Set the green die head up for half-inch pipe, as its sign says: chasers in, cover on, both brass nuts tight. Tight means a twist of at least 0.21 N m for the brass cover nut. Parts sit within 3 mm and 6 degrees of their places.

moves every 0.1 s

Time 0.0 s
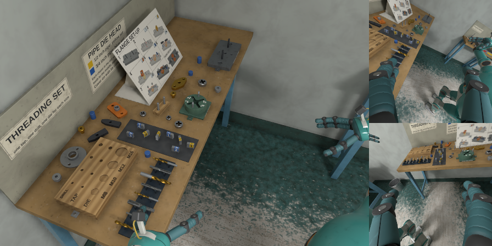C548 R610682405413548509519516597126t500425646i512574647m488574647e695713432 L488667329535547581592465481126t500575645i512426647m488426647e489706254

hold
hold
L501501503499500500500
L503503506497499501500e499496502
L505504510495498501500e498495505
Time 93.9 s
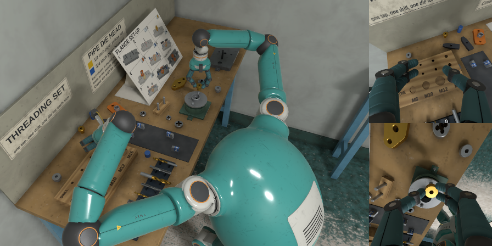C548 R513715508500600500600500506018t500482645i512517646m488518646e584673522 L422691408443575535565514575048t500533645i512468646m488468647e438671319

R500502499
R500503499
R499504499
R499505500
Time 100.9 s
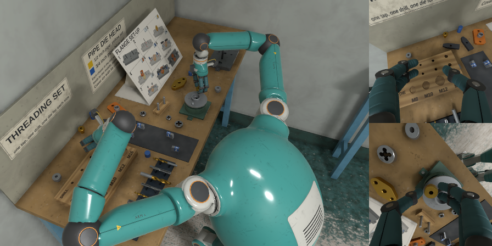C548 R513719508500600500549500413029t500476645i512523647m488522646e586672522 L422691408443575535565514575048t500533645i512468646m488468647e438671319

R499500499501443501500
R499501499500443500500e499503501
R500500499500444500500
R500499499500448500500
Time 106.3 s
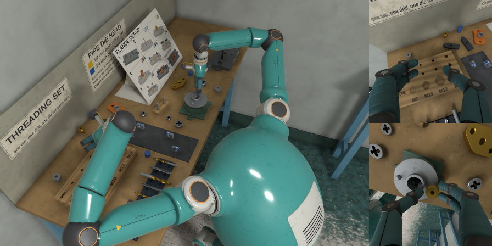C548 R513720507500600500492500600028t500478645i512523647m488523647e587665519 L422691408443575535565514575048t500533645i512468646m488468647e437671319

R502500501500443500500t500499500
R501500501500444500500e501502501
R500500501500444500500t500499500i500500499
R501499500500444500500t500499500
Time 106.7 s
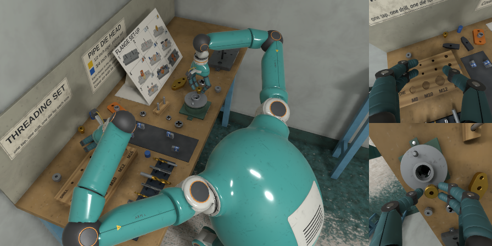C548 R514719507500600500420500560029t500477645i512523647m488523647e587667520 L422691408443575535565514575048t500533645i512468646m488468647e438671319

R501500501500443500500
R500501502500443500500e500502501
R500500501500444500500
R500499500500444500500
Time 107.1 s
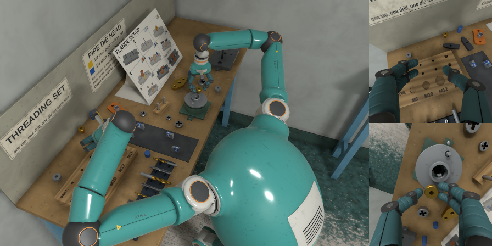C548 R514719507500600500402500479030t500476645i512523646m488523647e587669521 L422691408443575535565514575048t500533645i512468646m488468647e438671319

R500500501500443500500
R499501502500443501500e500503501
R499500501500444501500
R499499500501444500500
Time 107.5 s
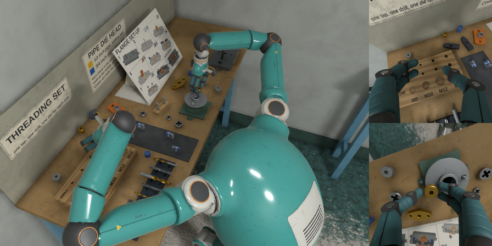C548 R514719508500600500451500413030t500476645i512523646m488523647e587670521 L422692408443575535565514575048t500533645i512468646m488468647e438671319

R499500500501444500500e498503501
R499501500500444500500
R499500500500443500500
R499500500500443500500e499502501
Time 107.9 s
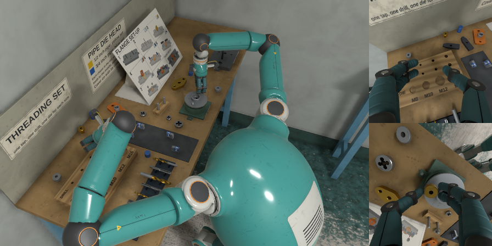C548 R513720508500600500533500406030t500476645i512523646m488523647e586672522 L422691408443575535565514575048t500533645i512468646m488468647e437671319

R499500500500444500500
R499500499500444501500
R500500499500444501500e499503501
R500500500501443500500
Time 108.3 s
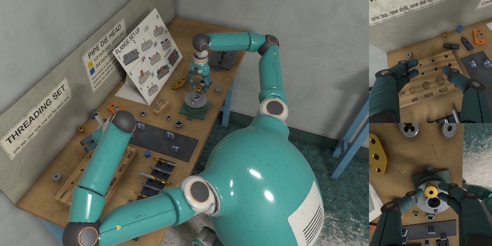C548 R513719508500600500592500462030t500476645i512523646m488523647e585674522 L422691408443575535565514575048t500533645i512468646m488468647e437671319

R500500499501447500500
R500500499500467500500
hold
R500500500500498500500
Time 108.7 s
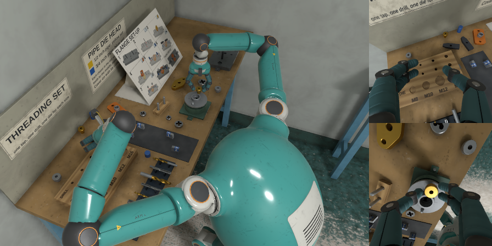C548 R513719507500600500600500501030t500476645i512523646m488523647e585675523 L422692408443575535565514575048t500533645i512468646m488468647e437671319

hold
hold
R500500500500501500500t500504500i500496500m500496500
Rt500505500m500495500
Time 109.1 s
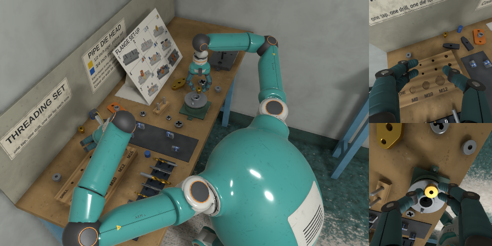C548 R513719507500600500600500501026t500478645i512522646m488521647e585675523 L422692408443575535565514575048t500533645i512468646m488468647e437671319

R500500500500502500500t500505500i500496500m500495500
R500500500500504500500t500505500i500496500m500495500
R500500500500510500500t500500499i500496500
R500500501500519500500t500502500i500499500m500499500e502497499
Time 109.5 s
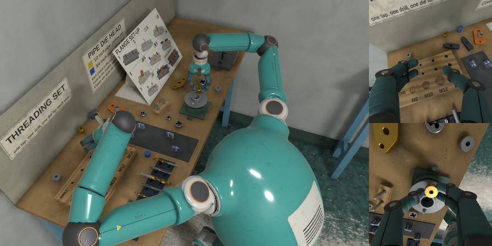C548 R513719507500600500599500489021t500480646i512519647m488518647e585675523 L422692408443575535565514575048t500533645i512468646m488468647e438671319

R500501501500534500500t500508497i500496498m500495498
R500500501500548500500t500514495i500492497m500490496
R500500501500554500500t500517493i500489496m500486495e502494498
R501500501500556500500m500487495
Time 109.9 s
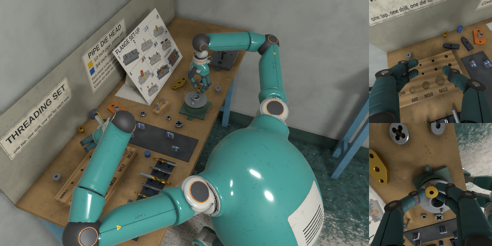C548 R513720508500600500569500427018t500482645i512518646m488518647e585673522 L422691408443575535565514575048t500533645i512468646m488468647e437671319

R501500500500556500500
R501500500499556500500m500487495
R501500500499556500500e502495498
R501500500500556500500
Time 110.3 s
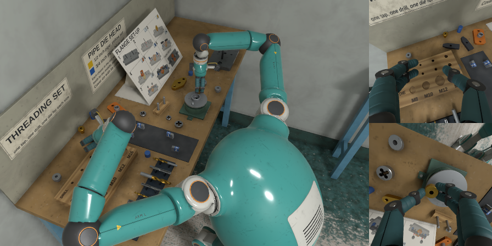C548 R513720508500600500491500400018t500482645i512518646m488518646e586672522 L422691408443575535565514575048t500533645i512468646m488468647e437671319

R501500499500556500500
R501500499500556500500
R501500499499556500500e501493497
R501500499499556500500
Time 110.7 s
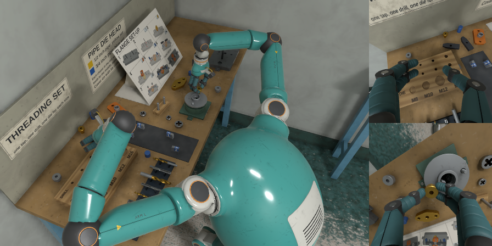C548 R514720508500600500420500440018t500482645i512518646m488518646e587670521 L422692408443575535565514575048t500533645i512468646m488468647e437671319

R500500498500556500500
R500500498500556499500
R500500498499556500500
R500500498499556500500e501495498
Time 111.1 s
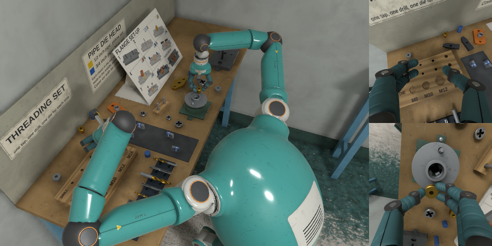C548 R514720507500600500402500519018t500482645i512517646m488518646e587669521 L422692408443575535565514575048t500533645i512468646m488468647e437671319

R500500498500556500500
R499500498500556500500
R499500498500556500500e499496498
R499500499500556500500
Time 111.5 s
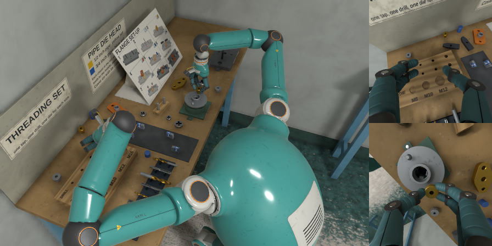C548 R514720507500600500449500586018t500482645i512518646m488518646e587667520 L422692408443575535565514575048t500533645i512468646m488468647e438671319

R499500499499556500500
R498500499499556500500e499495498
R498500499500556500500
R499500499500556500500
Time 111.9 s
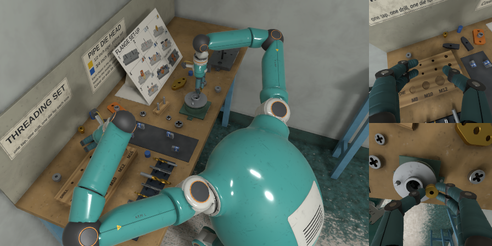C548 R513720507500600500530500595018t500483645i512518646m488518646e587665519 L422691408443575535565514575048t500533645i512468646m488468647e437671319

R499500500499556500500e500494497
R499500500499552500500
R499500500500533500500
hold
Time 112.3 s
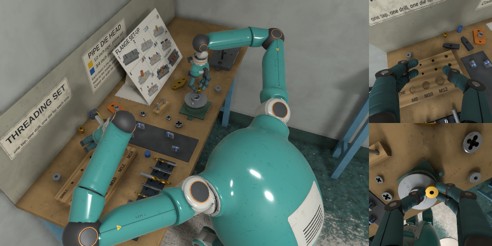C548 R513720507500600500579500561018t500483645i512518646m488518646e587663518 L422692408443575535565514575048t500533645i512468646m488468647e437671319

hold
R500500499500500500500
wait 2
Rt500511496i500492498m500490497
R500500499500498500500t500504499i500497499m500496499
R500500499500491500500t500499500i500501500m500501500
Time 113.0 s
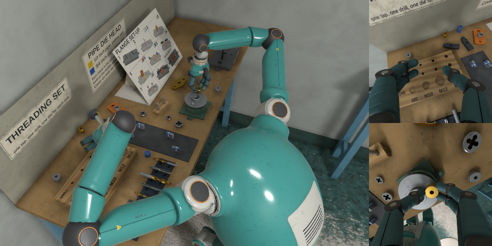C548 R513720507500600500578500563020t500482645i512519646m488519647e587663518 L422691408443575535565514575048t500533645i512468646m488468647e437671319

R500500499500481500500t500498500i500502500m500502500
R500500499500464500500t500497500i500503500m500503500
R500500500500449500500t500497500m500503500e499502501
R501500500500442500500
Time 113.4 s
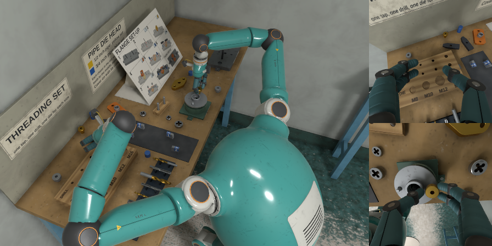C548 R513720507500600500529500596026t500479645i512522646m488522647e587665519 L422691408443575535565514575048t500533645i512468646m488468647e437671319

R501500500500441500500
R502501501500441500500t500498500
R501500501500441501500e502503501
R501500501500441501500
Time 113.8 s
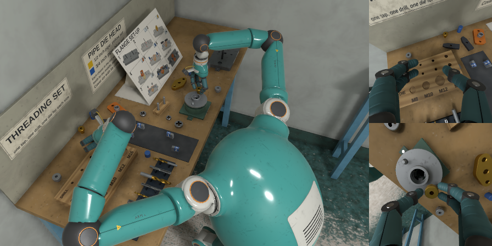C548 R514720507500600500444500583028t500477645i512522646m488523647e587667520 L422692408444575535565514575048t500533645i512468646m488468647e437671319

R501500500500441500500t500499500
R501500501500440500500e499503501
R500500501501440500500
R500500501501441501500
